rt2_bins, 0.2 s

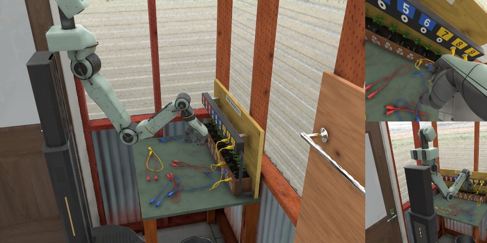R 573 -162 229, -28 8 -96, 93 -21 -29, 11, tips 22 35 129, 23 78 131, 8 52 89, -14 48 80. Base. Camera 235 -1622 1121, 17 88 -45, 98 -20 -2

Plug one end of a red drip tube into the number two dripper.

0 117 148 104 143 134 179 229 128 128 128 128 128 128 128 128 128 128 128 128 128 128 128
